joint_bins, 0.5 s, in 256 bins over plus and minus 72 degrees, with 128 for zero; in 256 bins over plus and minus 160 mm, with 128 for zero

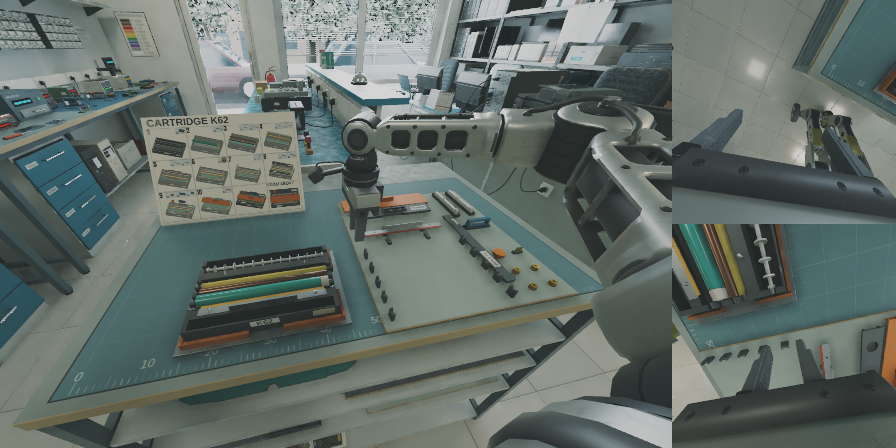R joints 102 50 -104 94 97 -85 -33, 475 -255 95, 0 0 -100, 97 -23 0, 33. L joints 2 113 11 113 116 -92 25, 334 391 220, 0 0 -100, 0 -100 0, 110. Torso joints 416. Base. Head -25 37. Camera 119 -37 424, 72 -34 -60, -42 -91 0

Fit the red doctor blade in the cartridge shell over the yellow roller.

126 136 126 95 129 127 88 93 128 128 128 128 128 128 128 255 128 128 128 128 128 128
